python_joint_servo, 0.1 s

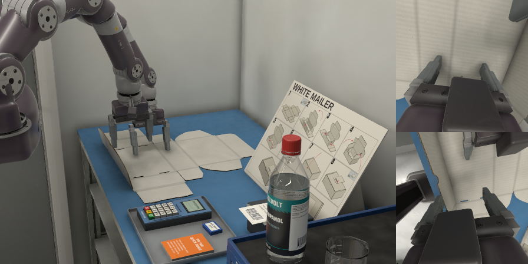R joints -40 50 18 82 11 25 -61, 411 126 878, 3 13 -99, 100 2 3, 94. L joints 12 56 34 64 29 33 -127, 493 218 798, 0 -27 -96, -100 0 0, 93. Torso joints 761. Base. Camera 73 -1363 1494, 32 87 -37, 94 -34 -1
right.servo_j([-0.692, 0.865, 0.317, 1.428, 0.190, 0.434, -1.072])
right.gripper.move(0.094)
left.servo_j([0.203, 0.979, 0.585, 1.111, 0.504, 0.584, -2.215])
left.gripper.move(0.093)
torso.move(0.761)
base.move(0.000, 0.000, 0.000)

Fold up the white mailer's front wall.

right.servo_j([-0.659, 0.773, 0.348, 1.551, 0.060, 0.458, -0.989])
left.servo_j([0.204, 1.003, 0.591, 1.095, 0.520, 0.576, -2.236])
left.gripper.move(0.094)
torso.move(0.760)
